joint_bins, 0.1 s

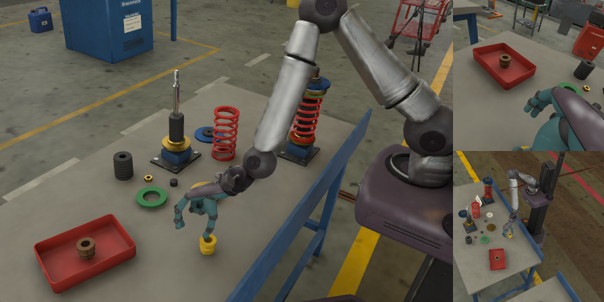R joints -8 54 29 115 25 -31 -9, 467 302 818, -4 37 -93, 99 11 1, 55, tips 15 12 124, 23 82 125, 6 82 126, -10 40 66, -21 39 60. Torso joints 695. Base. Camera 65 869 1502, 42 -72 -55, -84 -54 7

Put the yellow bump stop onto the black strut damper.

130 128 129 132 127 125 131 148 128 128 128 128 128 128 128 128 128 128 128 128 128 128 128 128 128 128 128
